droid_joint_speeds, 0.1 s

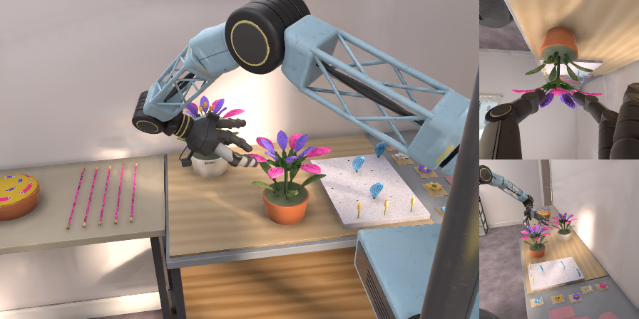R joints -50 64 -8 67 -34 92 52, 670 372 223, 7 -84 -53, 100 8 1, 51, tips 0 -38 176, 30 123 159, 0 36 178, -30 122 160. Torso joints 597. Camera -433 467 864, 86 -6 -51, -9 -100 -3

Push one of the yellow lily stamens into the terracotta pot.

[-0.02, 0.04, 0.00, -0.13, 0.01, 0.09, -0.04, 0.66, 0.000, 0.000, 0.000, 0.000, 0.000, 0.000, 0.000, 0.000, 0.000, 0.000, 0.000, 0.000, 0.000]
